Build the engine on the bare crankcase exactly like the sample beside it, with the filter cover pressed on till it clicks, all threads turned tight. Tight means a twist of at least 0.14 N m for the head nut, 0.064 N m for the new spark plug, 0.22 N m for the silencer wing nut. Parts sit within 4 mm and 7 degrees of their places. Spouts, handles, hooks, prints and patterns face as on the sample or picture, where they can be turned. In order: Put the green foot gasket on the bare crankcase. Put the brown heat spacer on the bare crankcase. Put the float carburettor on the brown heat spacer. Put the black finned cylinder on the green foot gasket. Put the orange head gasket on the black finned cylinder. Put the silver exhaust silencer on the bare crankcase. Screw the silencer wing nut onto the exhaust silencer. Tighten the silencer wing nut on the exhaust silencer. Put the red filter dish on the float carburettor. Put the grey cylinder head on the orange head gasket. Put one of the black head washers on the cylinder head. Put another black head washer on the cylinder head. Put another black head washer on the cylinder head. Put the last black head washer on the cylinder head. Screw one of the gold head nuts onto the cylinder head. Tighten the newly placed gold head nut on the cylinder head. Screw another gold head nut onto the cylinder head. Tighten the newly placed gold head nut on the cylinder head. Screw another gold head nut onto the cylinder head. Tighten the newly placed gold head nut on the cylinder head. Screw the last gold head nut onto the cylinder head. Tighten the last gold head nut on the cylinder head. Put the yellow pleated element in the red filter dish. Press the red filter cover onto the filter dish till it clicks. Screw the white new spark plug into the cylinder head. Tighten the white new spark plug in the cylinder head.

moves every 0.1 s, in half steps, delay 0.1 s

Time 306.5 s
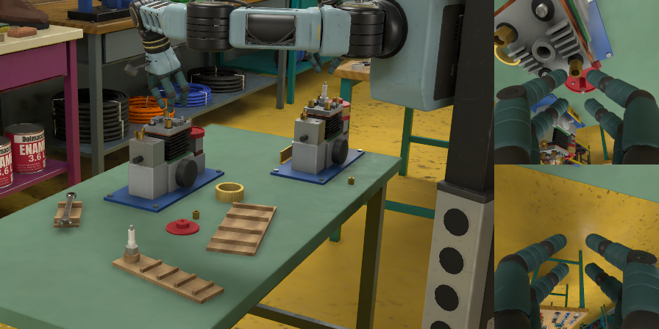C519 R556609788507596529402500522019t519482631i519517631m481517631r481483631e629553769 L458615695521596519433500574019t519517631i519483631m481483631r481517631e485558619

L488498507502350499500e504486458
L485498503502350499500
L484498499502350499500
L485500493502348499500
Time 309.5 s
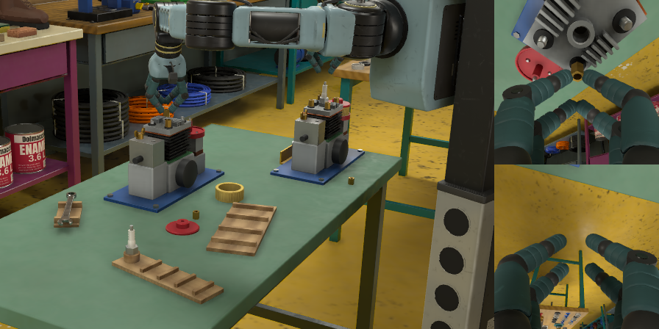C519 R556609788507596529402500522019t519482631i519517631m481517631r481483631e629553769 L455616697496596528401500486008t519513630i519489630m481494628r481506628e485556610

L521498495503652500500
L518498491503652500500
L516498488503652500500
L514498485500652500500
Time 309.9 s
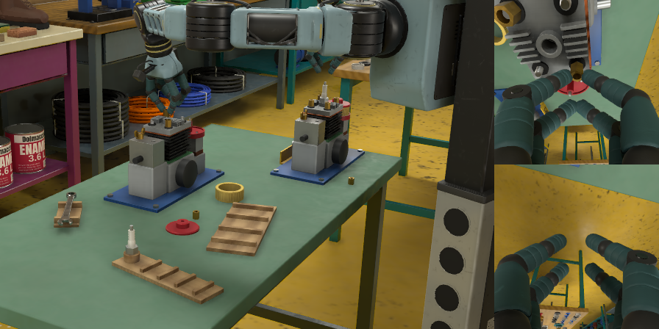C519 R556609788507595529402500522019t519482631i519517631m481517631r481483631e629552769 L459616695522596519433500574008t519512630i519488631m481494628r481506628e485558618

L510498483500652500500
L509498481500652500500
L503498480500652500500
L499498481501652502500e510490560
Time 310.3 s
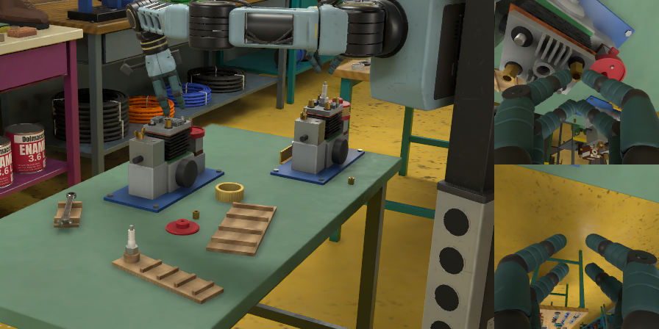C519 R556609788507595529402500522019t519482631i519517631m481517631r481483631e629552769 L460616692529595496514499599008t519512630i519488631m481494628r481506628e486559629

L494498482500652503500
L491498484500652503500
L489498488498652501500
L486498491498652501500
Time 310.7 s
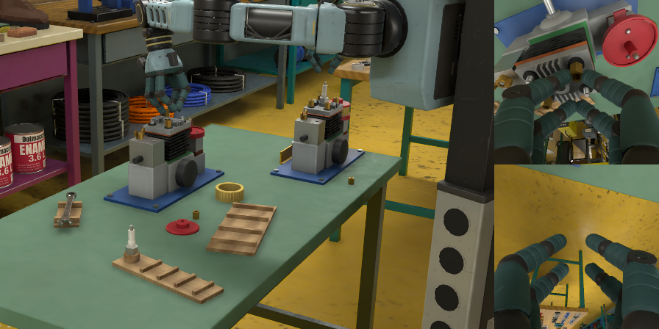C519 R556609788507596529402500522019t519482631i519517631m481517631r481483631e629552769 L458617689518596478579499562008t519512630i519488631m481494628r481506628e487557634

L484498495498652501500
L483498497500652503500
L484498502500652503500
L485498506498652501500
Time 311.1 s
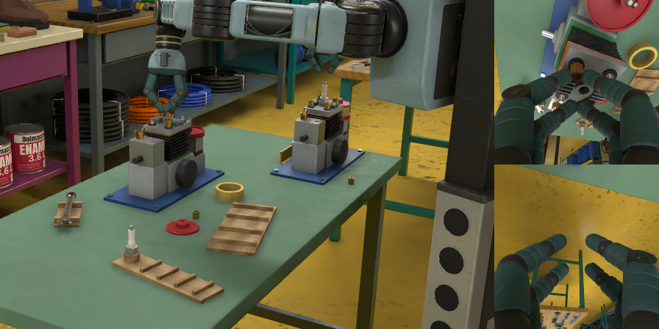C519 R556609788507596529402500522019t519482631i519517631m481517631r481483631e629552769 L455617688494596472598500479008t519512630i519488631m481494628r481506628e486555633

L488498511498652501500e494488458
L492498513500642500500e496486454
L496498511500602500500e497494465
Le500496483
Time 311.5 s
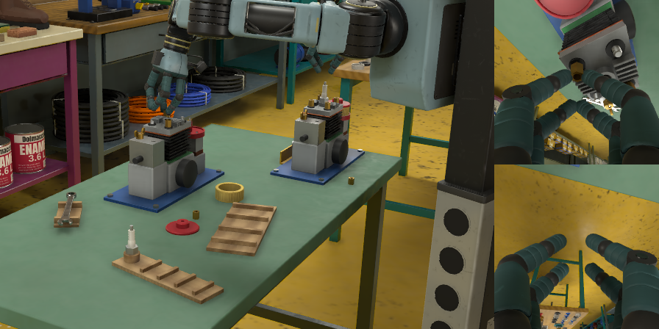C519 R556609788507596529402500522019t519482631i519517631m481517631r481483631e629552769 L452617690474596486549500413008t519512630i519488631m481494628r481506628e485553625

L502498503500520500500
L503498500
hold
hold
